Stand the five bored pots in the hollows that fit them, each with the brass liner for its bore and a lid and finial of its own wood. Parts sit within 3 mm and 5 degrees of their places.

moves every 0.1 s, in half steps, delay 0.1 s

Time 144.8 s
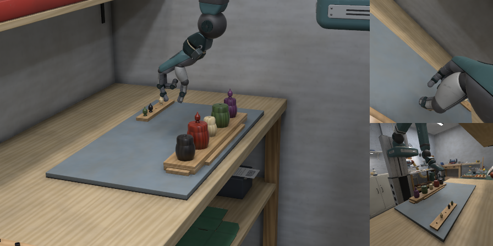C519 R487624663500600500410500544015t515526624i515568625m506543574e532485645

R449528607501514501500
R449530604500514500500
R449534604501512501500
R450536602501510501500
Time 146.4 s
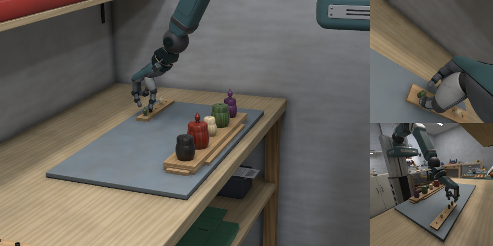C519 R466641703500600500418500558012t515527624i515566625m507543574e535517659

R501516499t500503500i500497500m500500501
R500506500t500503500i500495500
Rt500503500
R500502500t500503500i500496500
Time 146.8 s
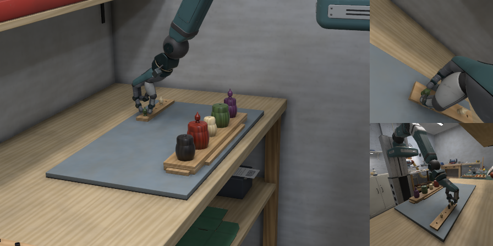C519 R467645703500600500418500558006t515531624i515561625m507543574e535521659

Rt500503500i501495500
Rt500503500i501495500
Rt500501500i500498499
Rt501505498i501494497m500500498
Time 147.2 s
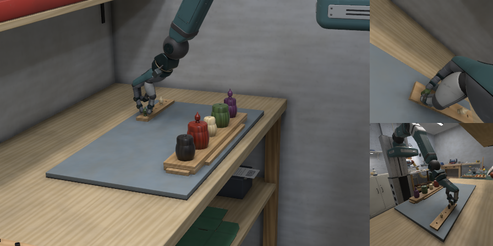C519 R467645703500600500418500558004t515532624i516559626m507543574e535521659

R500498500t501507498i501493497m500500497
R500488500t501508498m500500497
R504476499m500500497
R524466487m500500497
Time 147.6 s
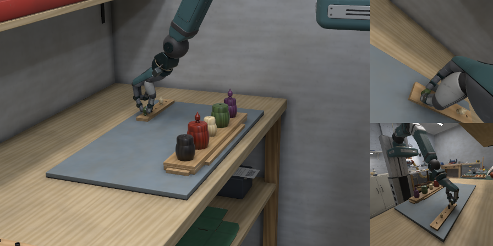C519 R467642703500600500418500558003t516533624i516558625m507543571e535518659

R548460471m500500497
R567452460500502500500
R579448454m500500497
R586446449499502499500
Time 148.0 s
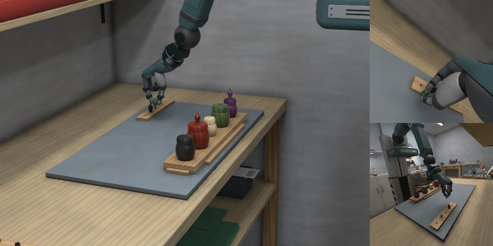C519 R477635697499600501419499558003t516533624i516558625m507544568e535506659

R587450448m500500497
R588454447499502499500
R590458445m500500497
R590462445499502499500
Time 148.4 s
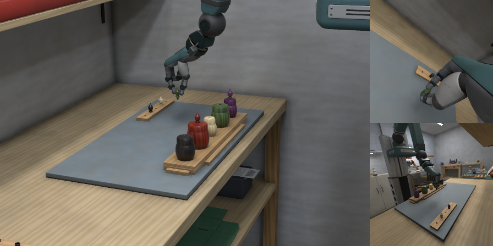C519 R494624686499600501420499559003t516533624i516558625m507544565e539489658

R591468444499502499500
R591474444499502499500m500501499
R588478447499502499500
R572482458499502499500
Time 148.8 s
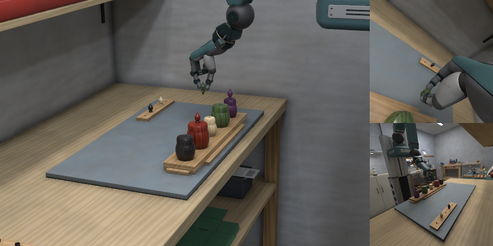C519 R513618675500600500420499561003t516533624i516558625m507544563e543478657

R551490471
R529496481500502500500
R515498490
hold
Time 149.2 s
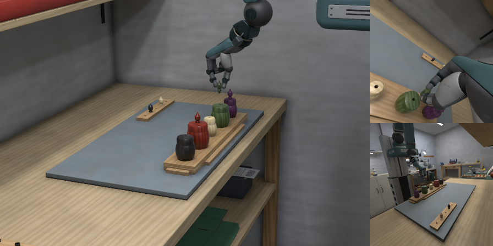C519 R522616669499600500421499562003t516533624i516558625m507545563e544475657

hold
hold
R499520501
R501536501
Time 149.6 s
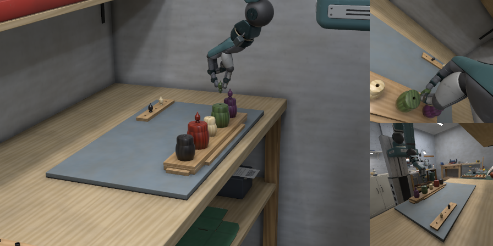C519 R523616669500600500421500562003t516533624i516558625m507545563e544475657

R501540501
R500530500
R500524500
R500518500
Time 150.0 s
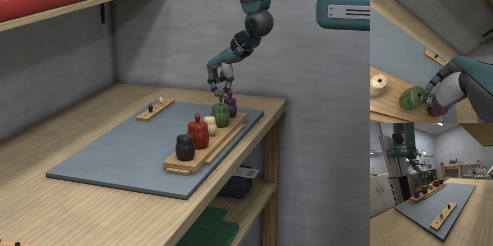C519 R523623669500600500421500562003t516533624i516558625m507545563e542482659

hold
R500504500
hold
hold
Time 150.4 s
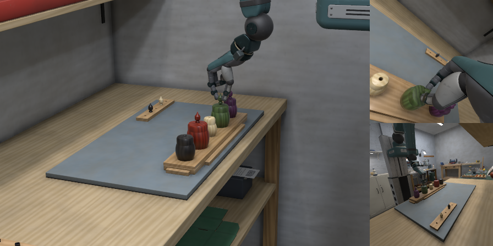C519 R523625669500600500421500562003t516533624i516558625m507545563e541485659

R500502500t501506499i501495499
R500506500t500502500i500498500
Rt500499500i500501500
Rt500496500i500503500
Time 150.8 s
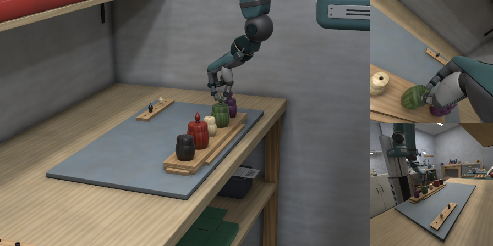C519 R523626669500600500421500562004t516533624i516559626m507545563e541485660

Rt500495499i500504499
hold
Rt500498500i499503500m500500502
Ri499503501m500499507
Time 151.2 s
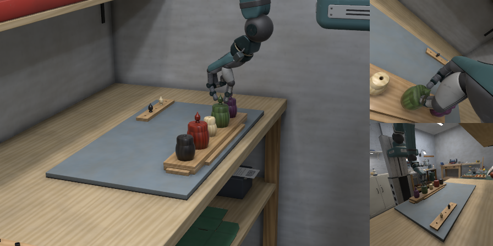C519 R523626669500600500421500562011t515528624i516563625m507545563e541486660

R500496500m500499505
R500478500m500498505
R497460503t500498500i500503500m499498504
R483456523500502500500
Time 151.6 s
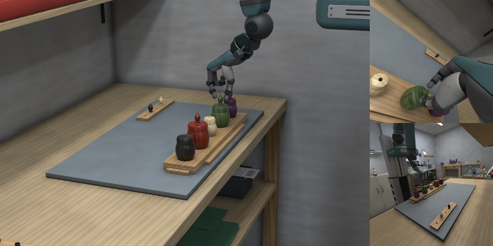C519 R523622669500600500421500562012t515527624i515566626m507542570e542482659

R467464546500504500500m500500502
R453482566499506499500m500501502
R446500576499506499500
R440516584500506500500
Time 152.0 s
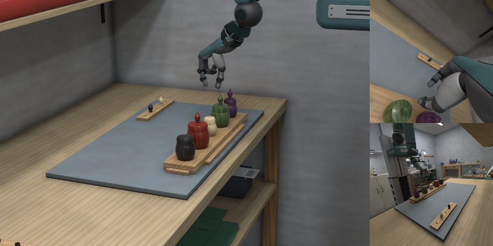C519 R514618681500600500424501565015t515526624i515568626m506542573e545477660

R439524586501506501500m500501501
R440530587m500501501
R440530587500504500500
R439530586500504500500
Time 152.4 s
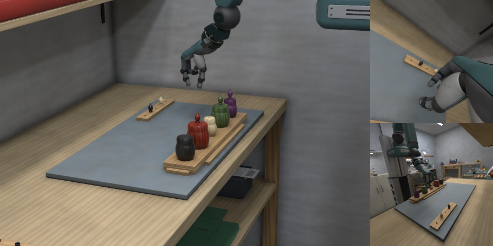C519 R501624699501600500426501567015t515526624i515568626m506543574e544487664

R439530586501504501500
R440532587501504501500
R440534587501504501500
R440536584501504501500
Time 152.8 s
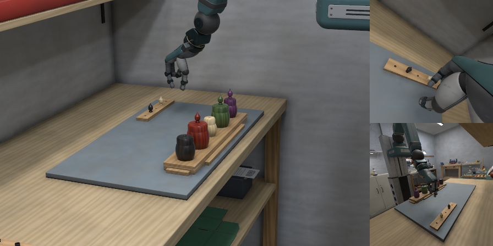C519 R490629714501600500428501569015t515526624i515568626m506543574e544497667

R443536579
R456530563501502501500
R471522544501502501500
R483512526
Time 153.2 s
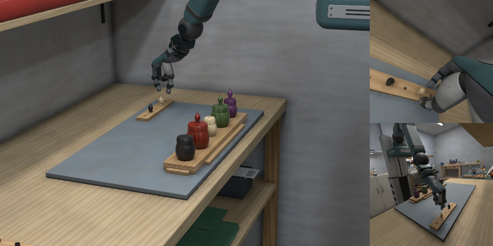C519 R479636729501600500429501570015t515526624i515568626m506543574e544518670

R490506513
hold
hold
hold
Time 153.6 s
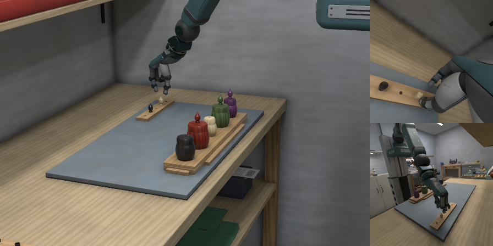C519 R478637731500600500429500571015t515526624i515568626m506543574e544520670

R500518500t500502500i500497499
R500536500t501506499i501493498m500500498
R500540500t500501500i500498500m500501500
R500530500t500503499i500496499m500500499
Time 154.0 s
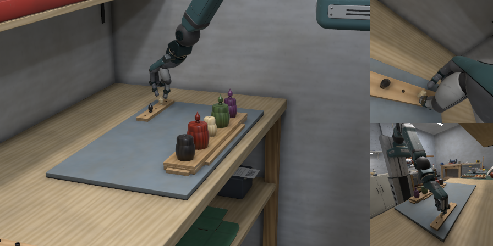C519 R478642731500600500429500571010t516529624i516564624m506543573e544524670

R501516499t499502501i499499501m500500501
R501508499i500497501m500500501
Rt500502501i500498501
Rt500505500i501495500
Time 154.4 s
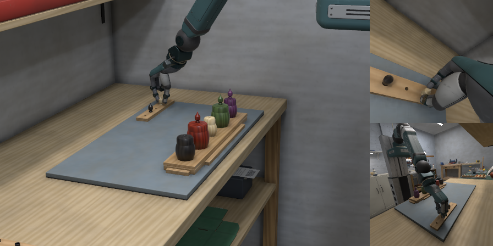C519 R478645731500600500429500571007t515531625i515563626m506543574e545529669

Rt500505500i501494500
Rt500505500i501494500
Rt500503499i500496499
Rt501507497i501493497m500500498
